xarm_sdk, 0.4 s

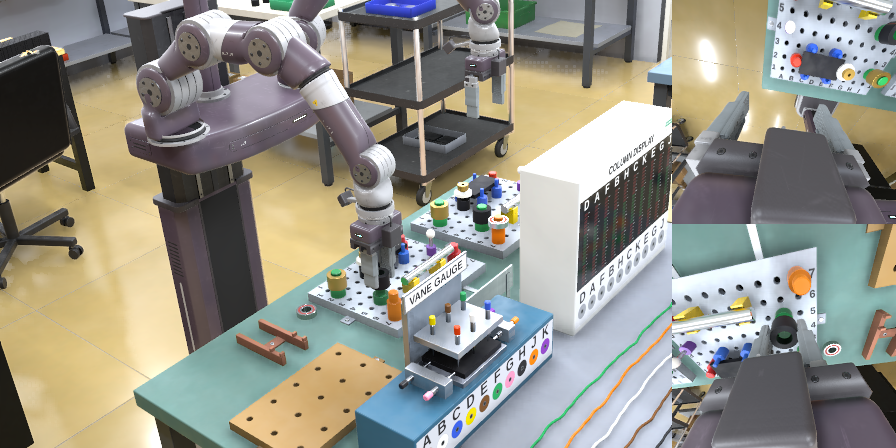R 526 -126 77, -2 -1 -100, 0 -100 1, 37. L 403 424 215, 0 0 -100, 0 -100 0, 94. Base. Camera 1440 -1141 892, -63 63 -46, 74 67 -10
right.set_servo_cartesian([526.0, -125.7, 77.0, 179.7, 0.9, 0.1])
right.set_gripper_position(332)
left.set_servo_cartesian([403.4, 423.5, 215.5, 179.9, 0.1, 0.0])
left.set_gripper_position(850)
base.move(0.0, 0.0, 0.0)

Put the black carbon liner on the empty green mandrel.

right.set_servo_cartesian([525.6, -125.6, 67.3, 179.7, 0.9, 0.1])
right.set_gripper_position(293)
left.set_servo_cartesian([403.3, 423.4, 215.5, 180.0, 0.1, 0.0])
base.move(0.2, -0.2, 0.0)
